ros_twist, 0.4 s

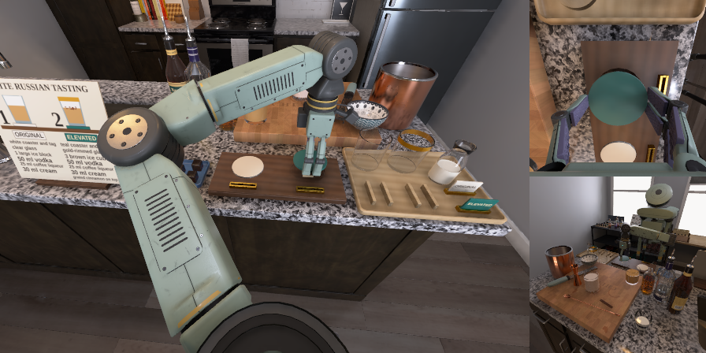R 680 -76 63, 0 0 -100, -100 1 0, 89. Base. Head 5 45. Camera 237 7 427, 71 6 -71, 9 -100 0

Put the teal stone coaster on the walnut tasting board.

twist: {linear: {x: 0.000, y: 0.000, z: -0.027}, angular: {x: 0.00, y: 0.00, z: 0.00}}
gripper: {position: 0.081}
cmd_vel: {linear: {x: 0.000, y: 0.000}, angular: {z: 0.000}}
head: {pan: 0.00, tilt: 0.00}
